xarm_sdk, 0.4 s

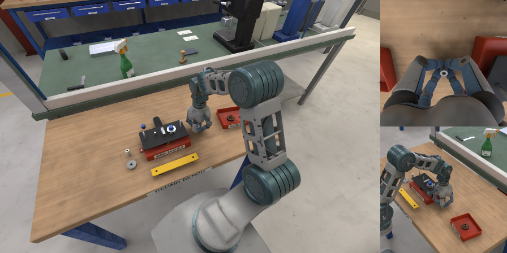R 468 -174 27, 0 0 -100, 77 64 0, 11, tips 0 -14 157, 15 0 157, 0 16 158, -16 0 157. Base. Camera 7 126 688, 56 -31 -76, -48 -88 0
arm.set_servo_cartesian([467.8, -174.3, 26.6, -179.9, -0.1, 130.0])
arm.set_gripper_position(61)
arm.move_thumb(0.0, -14.5, 156.9)
arm.move_index(14.8, 0.0, 157.3)
arm.move_middle(0.0, 16.0, 157.5)
arm.move_ring(-15.7, 0.0, 157.1)
base.move(0.0, 0.0, 0.0)

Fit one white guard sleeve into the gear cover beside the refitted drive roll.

arm.set_servo_cartesian([467.9, -174.4, 43.5, -179.9, -0.1, 130.0])
arm.set_gripper_position(0)
arm.move_thumb(0.0, -4.9, 152.0)
arm.move_index(-0.1, 0.0, 149.0)
arm.move_middle(0.0, 0.9, 149.1)
arm.move_ring(-0.8, 0.0, 149.1)
base.move(0.1, 0.0, 0.0)
